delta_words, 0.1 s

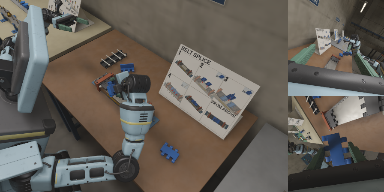R -130 698 644, -52 67 54, 31 73 -61, 66. L -335 580 958, 87 -2 -49, -48 -20 -85, 110. Base. Camera 1789, 0 76 65, 100 0 0

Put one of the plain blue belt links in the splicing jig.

R right 3 up 10 away 10 cw 2 tipleft 4 close 12 L right 13 down 1 near 2 tipnear 1 cw 3 B500500500
